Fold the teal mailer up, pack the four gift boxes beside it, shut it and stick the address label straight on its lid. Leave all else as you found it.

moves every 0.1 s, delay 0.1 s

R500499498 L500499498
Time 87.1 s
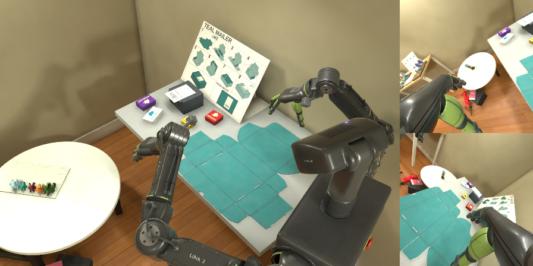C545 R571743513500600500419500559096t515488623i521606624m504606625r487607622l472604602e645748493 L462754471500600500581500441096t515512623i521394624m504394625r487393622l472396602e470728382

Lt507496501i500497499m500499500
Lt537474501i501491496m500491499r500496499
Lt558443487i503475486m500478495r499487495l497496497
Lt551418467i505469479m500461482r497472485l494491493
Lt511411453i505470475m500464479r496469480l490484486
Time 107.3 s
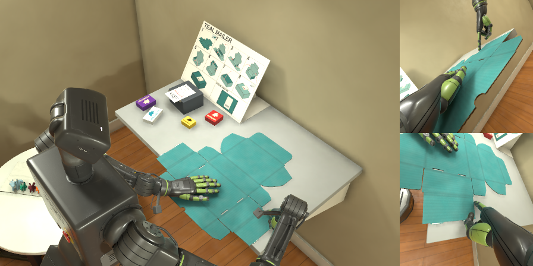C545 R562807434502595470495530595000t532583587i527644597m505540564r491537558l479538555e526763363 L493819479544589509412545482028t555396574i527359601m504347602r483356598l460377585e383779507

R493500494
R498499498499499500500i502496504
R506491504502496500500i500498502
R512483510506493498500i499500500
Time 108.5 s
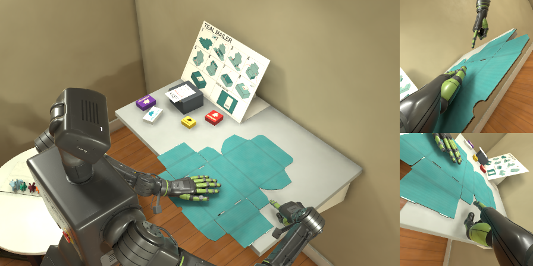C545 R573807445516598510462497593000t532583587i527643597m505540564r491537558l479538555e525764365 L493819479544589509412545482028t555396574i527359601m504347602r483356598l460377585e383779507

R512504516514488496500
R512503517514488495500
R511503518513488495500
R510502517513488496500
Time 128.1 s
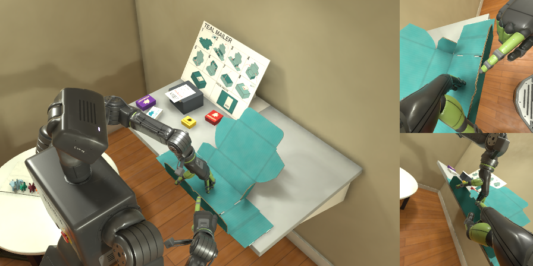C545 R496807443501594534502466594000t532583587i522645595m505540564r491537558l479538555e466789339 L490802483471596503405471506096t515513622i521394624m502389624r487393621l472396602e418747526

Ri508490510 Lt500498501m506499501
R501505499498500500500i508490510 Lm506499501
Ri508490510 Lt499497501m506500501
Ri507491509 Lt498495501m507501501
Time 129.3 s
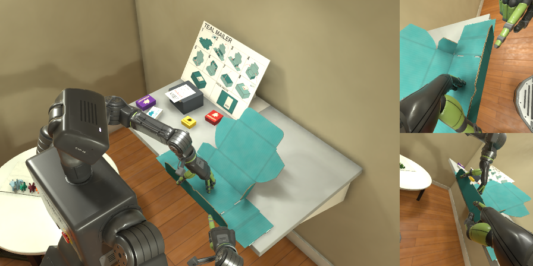C545 R513810425498597523487476596000t532583587i527643598m505540564r491537558l479538555e484778326 L490802483471596503404471506096t514510623i521394624m505392625r487393621l472396602e418747526

R537498506495487500500 Lt500498500
R531497524496488499500 L495507497t500499500
R525496534495488498500 Lm503503502
R517494538494486497500i498500500 Lt501499500m502503502
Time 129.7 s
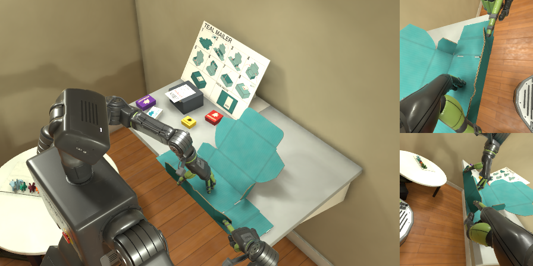C545 R529809425495599514466485593000t532583587i528644597m505540564r491537558l479538555e503774335 L491802483471596503405471506096t515508623i521394624m506393625r487393621l472396602e418747526

R508493540493484496500i496501498 Lt501499500
R500493538493484496500i495502497
R493493535494483495500i496502497
R486494529496483495500i499502498 Lm502502501
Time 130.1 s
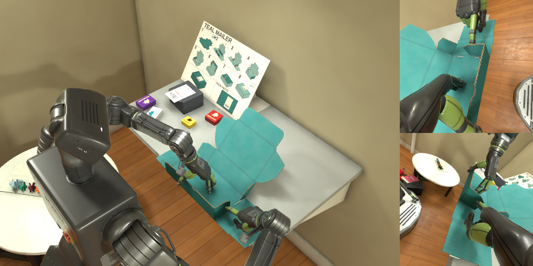C545 R535807441498600502445497584000t532583587i525644596m505540564r491537558l479538555e516774358 L491802483471596503405471506096t516508623i521394624m505394625r487393621l472396602e418747526

R481495523496483496500i503500499
R481497516497485497500i506499501 Lm501502501
R485498509498490498500i509497503
R489499503499494499500i509496505 Lm501503502
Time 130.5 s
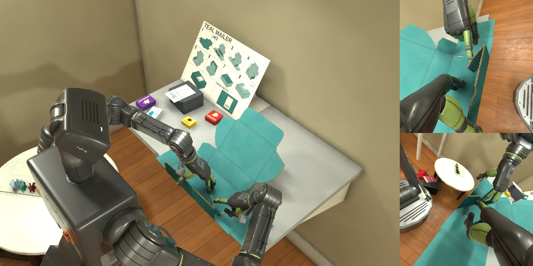C545 R529806451504600496426506567000t532583587i526644595m505540564r491537558l479538555e520772372 L491802483471596503405471506096t516509623i521394624m505393625r487393621l472396602e418747526

R492499499i506496505 Lt499499500
R495499498i500497504
R495500497i496500500
R502501495501503500500i493503497 Lt498499500
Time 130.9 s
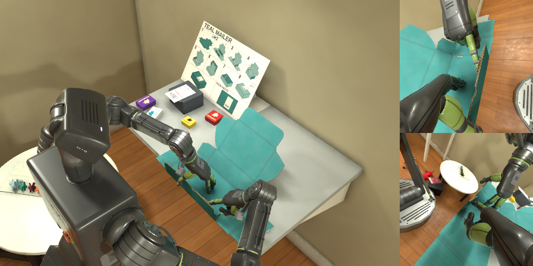C545 R525805452505600496423507563000t532583587i530641600m505540564r491537558l479538555e519772373 L491802482471596503405471507096t517509623i521394624m504393625r487393621l472396602e418747526

R517501492502510501500i493504494
R526500486503516503500i494504495e497502481
R523500475504518504500i499503495
R514499464505517504500i504504495
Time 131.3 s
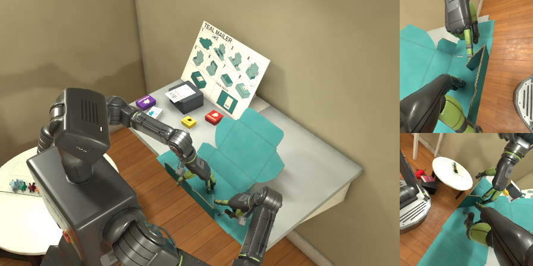C545 R531806448502600498432503574000t532583587i521643598m505540564r491537558l479538555e519773368 L491802482471596503405471507096t516509623i521394624m504393625r487393621l472396602e418747526

R507496453505516503500i506504495
R501495451505515504500i505502497 Lt498499500
R499497457505515506500i502500500
R498499467504516509500i500498502 Lm502503502
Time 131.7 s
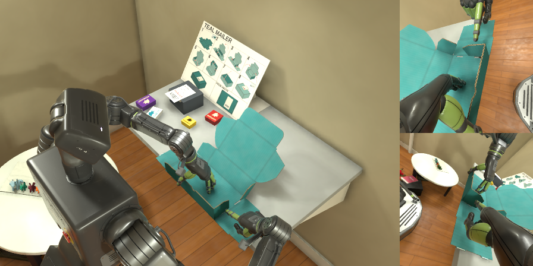C545 R535805430497600506453493588000t532583587i526647593m505540564r491537558l479538555e512772345 L491802482471596503405471507096t516509623i521394624m504393625r487393621l472396602e418747526

R497501477504516510500i500497503
R496503485503515511500
R496503489503514511500
R496503491503514511500
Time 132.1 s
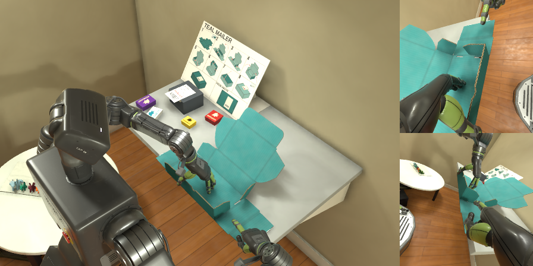C545 R533805419485598515477481595000t532583587i527644596m505540564r491537558l479538555e503771331 L491802482471596503405471507096t515508623i521394624m504394625r487393621l472396602e418747526

R495503492503514512500
R495503493503514512500 Lm502503502
R494502493502515511500 Lt500499501
R494502493502515511500
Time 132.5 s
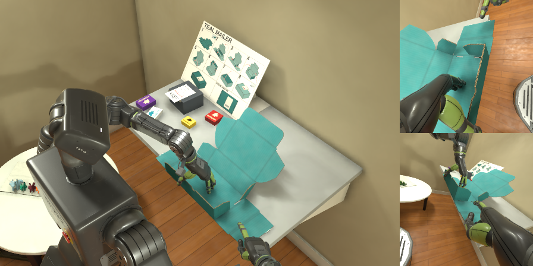C545 R531807416472593525502474597000t532583587i527643596m505540564r491537558l479538555e495773326 L491802482471596503405471507096t515509623i521394624m504394625r487393621l472396602e418747526

R494502494503514511500
R494501495503514512500
R494501495503514512500
R494501495503514511500
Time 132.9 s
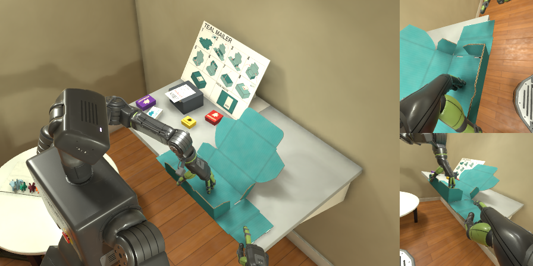C545 R528807414463585537528473592000t532583587i527643596m505540564r491537558l479538555e486774323 L491802482471596503405471507096t515509623i521394624m504393626r487393621l472396602e418747526

R494500496503515511500 Lm502504501
R494500496503515511500
R494500496503514511500 Lt500499500
R494499497503514512500
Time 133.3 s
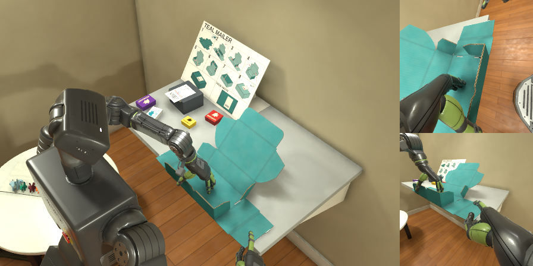C545 R526807412458576550552475582000t532583587i527643596m505540564r491537558l479538555e476776320 L491802482471596503405471507096t515509623i521394624m504393625r487393621l472396602e418747526

R495499498503515512500 Lm503504502
R495498499503515511500
R495498499503514511500
R495498499503514511500
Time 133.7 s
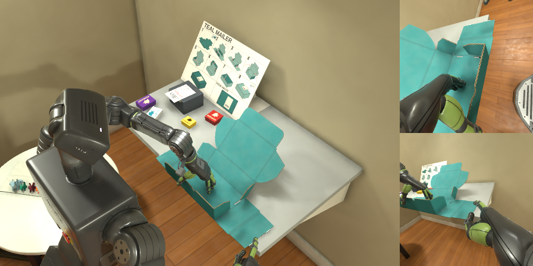C545 R523807411458566563573483567000t532583587i527643596m505540564r491537558l479538555e466776319 L491802482471596503405471507096t516509623i521394624m504393625r487393621l472396602e418747526

R496497499503514511500
R496497499503515511500 Lm502505502
R496497500503515511500
R497497501503512509500
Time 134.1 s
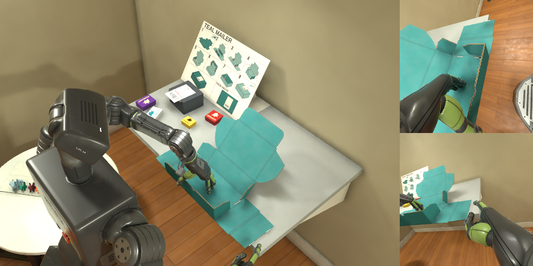C545 R522805411463555575587494548000t532583587i527643596m505540564r491537558l479538555e457776319 L491802482471596503405471507096t516509623i521394624m504393625r487393621l472396602e418747526

R498498501501506505500
hold
hold
hold
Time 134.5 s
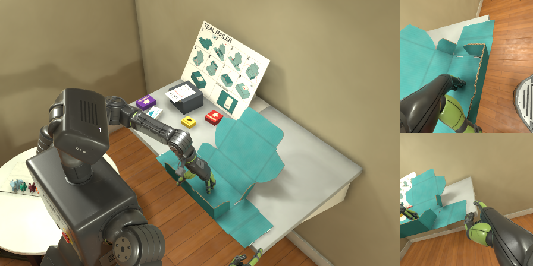C545 R521805412467550580592501538000t532583587i527643596m505540564r491537558l479538555e453776319 L491802482471596503405471507096t516509623i521394624m504393625r487393621l472396602e418747526

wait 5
Lm503506501
hold
hold
R500499500
Lm502505502
Ri500500501
Rt500492511i499495507m500499506
Rt497472529i499487514m500502527r500500501 Lt499499500
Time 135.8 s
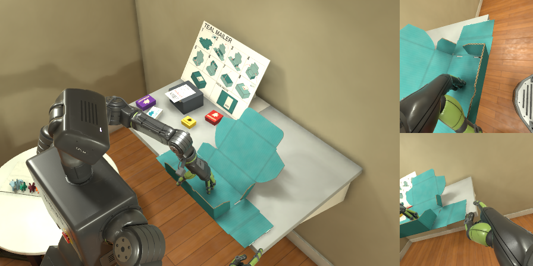C545 R521805411467550580592500538000t532583587i527644596m505540564r491537558l479538555e453775319 L490802482471596503405471507096t516509623i521394624m505394625r487393621l472396602e418747526

Rt490432538i498472522m500530554r500501503l500500501 Lm501504503
Rt487418526i498472519m500553553r500502506
Rt487436509m501563533l500501504
Rt491462496i499487506 Lm501503502
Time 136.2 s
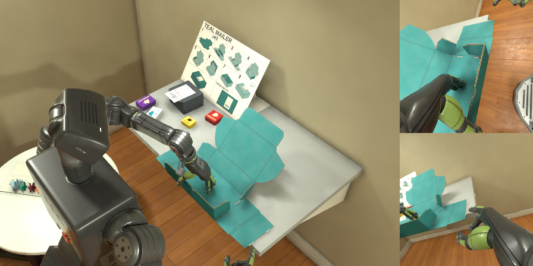C545 R521805411467550580592500538050t524526627i525619618m505563616r491538561l479538555e453775319 L491802482471596503405471507096t515509623i521394624m504395626r487393621l472396602e418747526

Rm501521500
Rr500501501
Rr500501501l500500501 Lm502502501
Rt500499500r499501501
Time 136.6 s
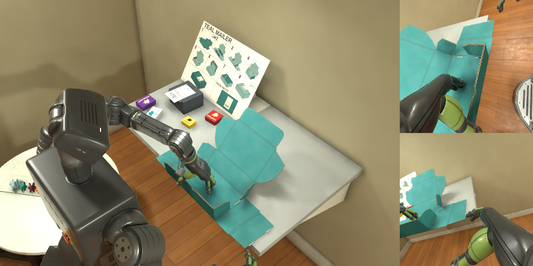C545 R521805411467550580592500538096t515489623i524606624m506606625r491540564l479539559e453775319 L491802482471596503405471507096t515509623i521394624m504395626r487393621l472396602e418747526

Rr499500501
hold
Lm501502501
Lm501501501
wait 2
R497518504
R495535508501500500500
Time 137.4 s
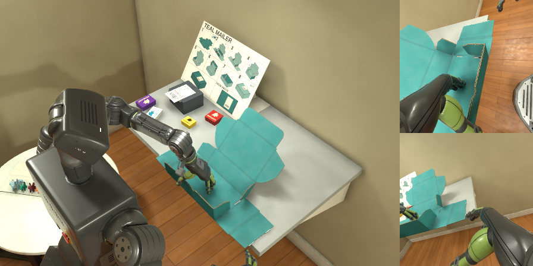C545 R521808412467550580592500539096t515488623i524606624m506607625r490540566l478539560e452776320 L490802482471596503405471507096t515509623i521394624m504394625r487393621l472396602e418747526

R499528516
R504511523
R506497522500498499500 L496508500m502501501
R506485517500496500500
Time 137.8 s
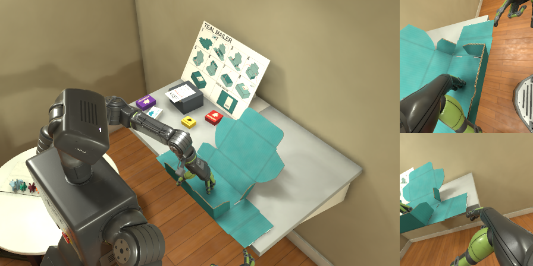C545 R521815419466549580592500539096t515488623i524606624m506607625r490540566l478539560e453781325 L490802482471596503405471507096t515509623i521394624m504394625r487393621l472396602e418747526

R504471511499492500500i500499501
R503462510500489500500 Lm501500501
R502458517501485501500 L495508500
R502460527502483501500
